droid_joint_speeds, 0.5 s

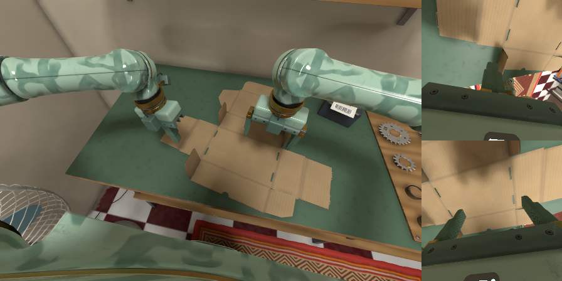R joints 87 28 -87 106 116 -110 127, 444 -83 125, 1 0 -100, -23 -97 -1, 110. L joints 84 55 -89 120 113 -85 75, 400 172 112, -5 -29 -96, -21 -93 29, 0. Torso joints 323. Base. Head 12 57. Camera 141 16 529, 54 11 -84, 21 -98 0

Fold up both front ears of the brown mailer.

[-0.02, -0.07, -0.06, 0.10, -0.07, 0.04, 0.15, 0.00, -0.13, 0.13, 0.01, 0.10, -0.09, 0.15, -0.11, 1.00, 0.000, 0.000, 0.000, 0.000, 0.00, 0.00]
